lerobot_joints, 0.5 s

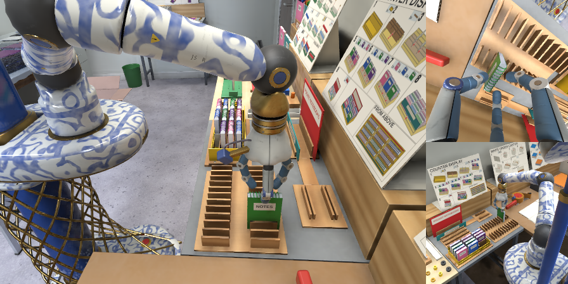R joints 58 62 60 83 -55 68 -78, 556 -211 117, 0 2 -100, 3 100 2, 37, tips 0 -26 147, 23 14 146, -23 13 147. Torso joints 575. Base. Camera 498 -624 507, -9 83 -55, 100 6 -6
{"j1.pos": 57.8, "j2.pos": 61.8, "j3.pos": 60.1, "j4.pos": 83.0, "j5.pos": -54.6, "j6.pos": 67.9, "j7.pos": -78.1, "grip.pos": 26, "thumb_x.pos": 0.0, "thumb_y.pos": -26.3, "thumb_z.pos": 146.6, "index_x.pos": 23.0, "index_y.pos": 13.6, "index_z.pos": 146.4, "middle_x.pos": -23.3, "middle_y.pos": 13.3, "middle_z.pos": 146.5, "t1.pos": 574.5, "forward.pos": 0.0, "left.pos": 0.0, "turn_left.pos": 0.0}

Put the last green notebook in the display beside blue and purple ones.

{"j1.pos": 57.5, "j2.pos": 62.8, "j3.pos": 58.7, "j4.pos": 83.8, "j5.pos": -55.9, "j6.pos": 65.5, "j7.pos": -77.4, "grip.pos": 26, "thumb_x.pos": 0.0, "thumb_y.pos": -26.9, "thumb_z.pos": 146.6, "index_x.pos": 23.3, "index_y.pos": 13.6, "index_z.pos": 146.4, "middle_x.pos": -23.8, "middle_y.pos": 13.5, "middle_z.pos": 146.6, "t1.pos": 574.6, "forward.pos": 0.1, "left.pos": 0.0, "turn_left.pos": 0.0}
